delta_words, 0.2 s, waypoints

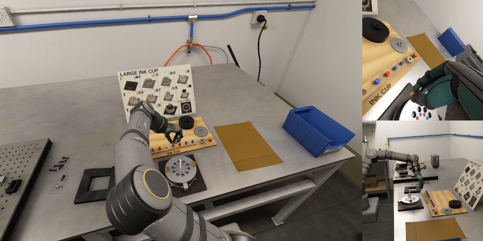R -32 527 488, -1 100 1, 94 0 34, 4, tips 13 30 105, 20 46 105, 5 48 106. Base. Camera 661, 0 65 76, 100 0 0

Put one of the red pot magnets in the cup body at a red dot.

R right 41 up 13 near 60 ccw 5 tipright 1 close 4t500509497i499497499m500494498 B500500500
